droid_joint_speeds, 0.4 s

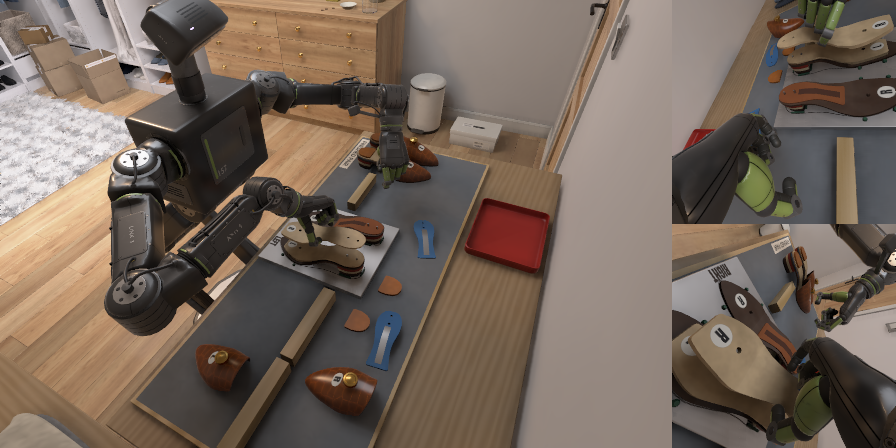R joints 78 47 -77 132 67 -58 -12, 396 -47 104, 46 0 -89, -1 100 0, 31, tips 15 15 109, 16 76 107, 6 45 63, -11 43 56, -22 42 51. L joints 54 57 -41 111 90 -81 -9, 430 211 100, -13 0 -99, -56 83 8, 27, tips 17 -18 107, 17 -76 107, 6 -44 74, -10 -40 66, -21 -39 60. Torso joints 329. Base. Camera 758 -614 775, -37 62 -69, 88 47 -5

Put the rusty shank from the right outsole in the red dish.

[-0.08, 0.86, 0.10, 0.04, 0.72, 0.28, -0.95, 0.84, 0.000, 0.000, 0.000, 0.000, 0.000, 0.000, 0.000, 0.000, 0.000, 0.000, 0.000, 0.000, 0.000, 0.000, 0.000, 0.05, -0.23, -0.08, 0.23, -0.19, 0.06, -0.18, 0.71, 0.000, 0.000, 0.000, 0.000, 0.000, 0.000, 0.000, 0.000, 0.000, 0.000, 0.000, 0.000, 0.000, 0.000, 0.000, -0.002, 0.000, 0.000, 0.000]
